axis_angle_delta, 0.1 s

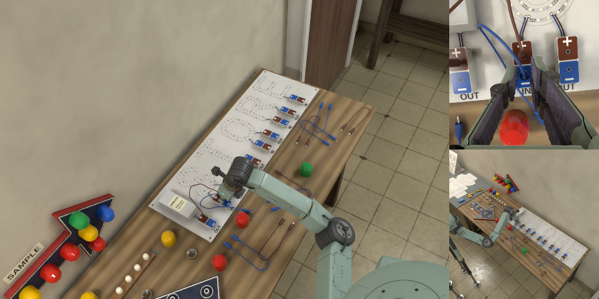R 750 -305 868, 35 -2 -94, -10 -99 -1, 17. Base. Camera 240 278 2102, 40 -48 -78, -83 -55 -8

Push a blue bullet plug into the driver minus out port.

position: -1.2 0.0 2.8; rotation: -0.73 0.69 -0.02 0.2; gripper: 2.2
base: 0.0 0.0 0.0
